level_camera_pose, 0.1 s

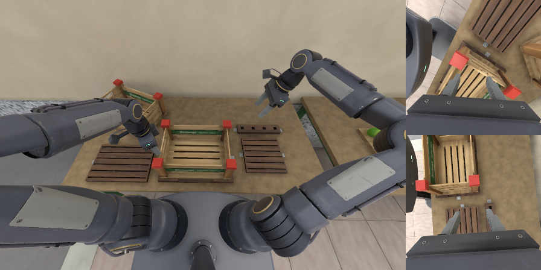R 251 460 447, -35 94 1, 2 0 100, 60. L -199 520 294, 9 99 5, -46 0 89, 60. Base. Camera 748, 0 83 56, 100 0 0
R563615362465594501502500600060 L450630323509599505454500589060 B500500500

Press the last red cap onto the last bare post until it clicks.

hold
